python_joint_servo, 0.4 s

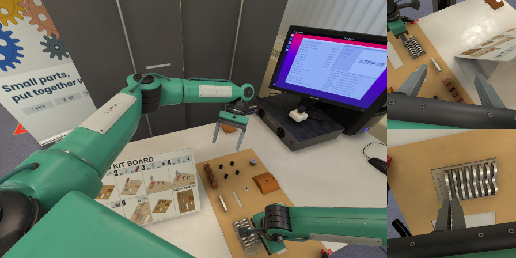R joints 77 29 -126 117 -124 60 -32, 379 -119 834, 0 0 -100, 73 68 0, 4. L joints 85 17 -100 63 124 -108 48, 578 100 1064, -70 0 -71, 0 100 0, 83. Torso joints 772. Base. Camera 132 34 1566, 65 30 -70, 42 -91 0
right.servo_j([1.344, 0.510, -2.200, 2.038, -2.156, 1.043, -0.565])
right.gripper.move(0.004)
left.servo_j([1.487, 0.300, -1.751, 1.108, 2.158, -1.886, 0.845])
left.gripper.move(0.083)
torso.move(0.772)
base.move(0.000, 0.000, 0.000)

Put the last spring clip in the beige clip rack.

right.servo_j([1.323, 0.501, -2.204, 2.026, -2.191, 1.044, -0.546])
right.gripper.move(0.000)
